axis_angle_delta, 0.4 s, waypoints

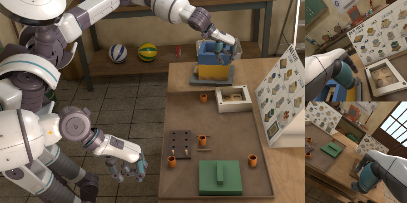R 396 -499 281, -1 0 -100, 99 -13 -1, 21, tips 21 29 153, 23 86 155, 9 55 93. L 842 276 199, 2 1 -100, -100 -7 -2, 7, tips 22 -39 153, 24 -78 155, 9 -54 92. Base. Camera 516 -1236 1054, -3 82 -57, 99 -4 -10

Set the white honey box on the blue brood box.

right position: 0.0 0.0 0.0; rotation: 0.99 -0.05 -0.12 0.1; gripper: 2.1; thumb: 0.0 0.0 0.0; index: 0.0 0.0 0.0; middle: 0.0 0.0 0.0
left position: 2.0 -8.2 -9.3; rotation: 0.00 0.09 -1.00 8.0; gripper: 0.7; thumb: 0.0 0.0 0.0; index: 0.0 -0.1 0.0; middle: 0.0 0.0 0.0
base: 0.0 0.0 0.0
